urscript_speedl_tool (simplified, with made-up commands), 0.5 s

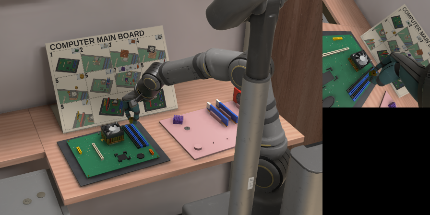R -80 863 1336, 1 100 0, -63 1 77, 7, tips 13 25 105, 13 51 105, 5 38 53. Base. Camera 1831, 1 52 85, 100 -1 0

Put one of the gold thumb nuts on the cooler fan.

speedl(in_tool([0.103, 0.040, 0.023, 0.00, -0.01, -0.13]), a=5)
rq_move(255)
set_thumb([0.000, 0.000, 0.000])
set_index([0.000, 0.000, 0.000])
set_middle([0.000, 0.000, 0.000])
set_base([0.000, 0.000, 0.000])
